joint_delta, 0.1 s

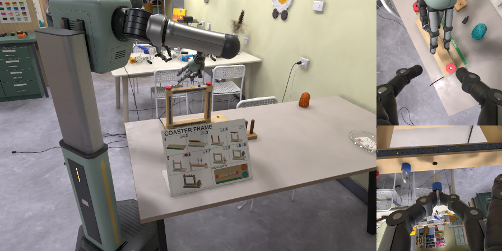R joints 67 57 -78 106 -51 -5 -11, 576 -163 1092, 31 50 -81, -80 59 5, 0, tips 0 -8 144, 23 84 143, 0 1 146, -23 78 145. L joints 127 14 -120 125 -39 -8 -148, 469 -65 1222, 34 -39 -86, -93 -29 -23, 48, tips 0 33 145, 23 -103 129, 0 -32 147, -23 -103 129. Torso joints 929. Base. Camera -698 -935 1594, 74 46 -49, 53 -85 1

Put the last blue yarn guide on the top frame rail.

R488497494493511492488501t500507497i500506496m500491495r500500500 Lt500501500i500500501m500500500r500500500 B500500500
